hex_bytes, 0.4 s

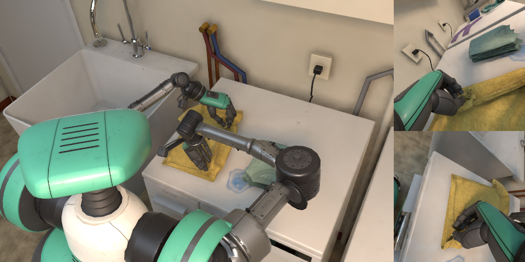R -67 951 773, 40 89 -23, -45 40 80, 7, tips 15 36 124, 21 58 125, 4 59 125, -13 59 121, -27 60 109. L 11 945 949, 19 98 -10, -98 20 10, 0, tips 15 -44 122, 20 -58 125, 3 -55 124, -13 -53 122, -28 -54 109. Base. Camera 1831, -6 71 70, 100 9 0

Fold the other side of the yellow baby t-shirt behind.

81A87D7DA5FD8F8839C3C7FD7E17FC7FB83B7FE8038327F88008408007FF84F801800800800800800800FFF800800800800800800800800800800800800800800800800800800
